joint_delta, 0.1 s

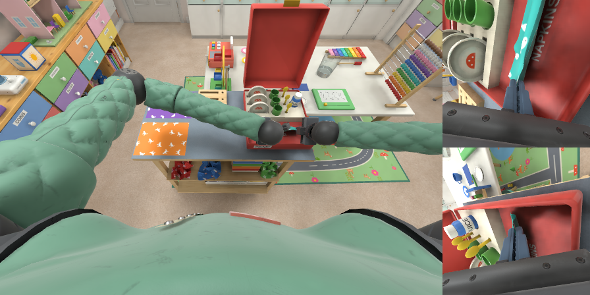R joints 76 74 -116 132 14 -56 -1, 589 -367 804, 62 0 -78, -78 1 -62, 2. L joints 69 10 -106 113 -154 93 19, 590 -177 804, 62 -1 -78, -78 0 -62, 2. Torso joints 715. Base. Head 0 60. Camera 128 -6 1456, 49 0 -87, 0 -100 0

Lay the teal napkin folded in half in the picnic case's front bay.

R486502497503470499518498 L510492476503497499525498
